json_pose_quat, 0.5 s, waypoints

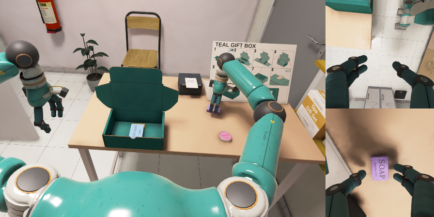R 666 -289 37, -1 0 -100, -96 28 1, 59, tips 0 -39 145, 12 38 147, -12 37 147. L 355 321 181, -1 0 -100, -100 -4 1, 54, tips 0 36 146, 12 -35 147, -12 -35 147. Base. Camera -104 -53 667, 75 2 -66, 5 -100 4
{"right": {"position": [0.666, -0.289, 0.037], "rotation": [0.005, 0.602, -0.798, -0.002], "gripper": 0.059, "thumb": [0.000, -0.039, 0.145], "index": [0.012, 0.038, 0.147], "middle": [-0.012, 0.037, 0.147]}, "left": {"position": [0.355, 0.321, 0.181], "rotation": [0.003, 0.722, -0.692, -0.003], "gripper": 0.054, "thumb": [0.000, 0.036, 0.146], "index": [0.012, -0.035, 0.147], "middle": [-0.012, -0.035, 0.147]}, "base": [0.000, 0.000, 0.000]}

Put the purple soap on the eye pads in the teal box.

{"right": {"position": [0.667, -0.289, 0.014], "rotation": [0.004, 0.602, -0.799, -0.002], "gripper": 0.060, "middle": [-0.012, 0.038, 0.147]}, "left": {"position": [0.355, 0.322, 0.182]}}
